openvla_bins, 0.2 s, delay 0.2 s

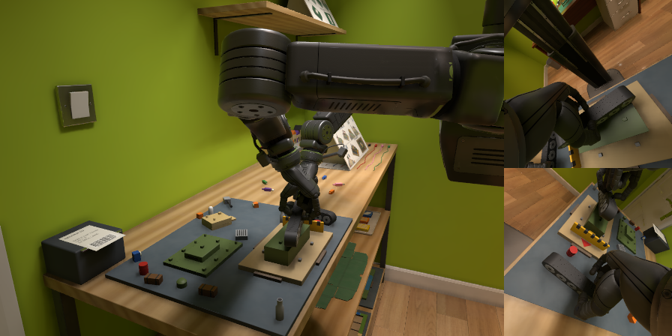R 157 101 976, 14 90 42, -60 42 -68, 22, tips 13 15 90, 13 64 91, 5 36 62, -8 34 56, -18 33 50. L 97 109 766, -20 93 32, -95 -26 17, 12, tips 14 -22 91, 15 -54 92, 5 -38 52, -9 -35 47, -18 -35 43. Base. Camera 411, -2 -96 -27

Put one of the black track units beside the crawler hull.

128 128 128 128 128 128 69 128 128 128 128 128 128 128 128 128 128 128 128 128 128 128 128 142 132 128 130 127 0 128 128 128 128 128 128 128 128 128 128 128 128 128 128 128 128 128 128
